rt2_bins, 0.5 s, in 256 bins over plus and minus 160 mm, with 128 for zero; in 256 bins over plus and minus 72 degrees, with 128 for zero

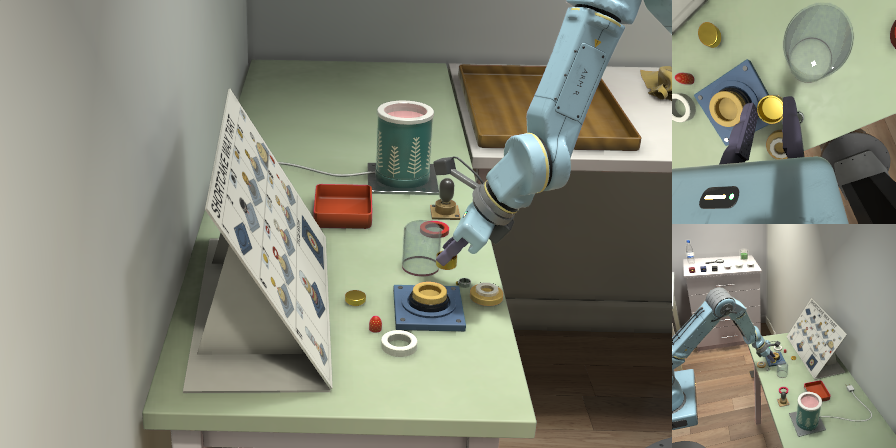R 600 130 68, 56 -18 -81, -31 -95 0, 30. Camera 753 1462 782, 1 -89 -46, -100 -2 1

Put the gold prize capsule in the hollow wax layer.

0 149 173 127 128 128 128 153
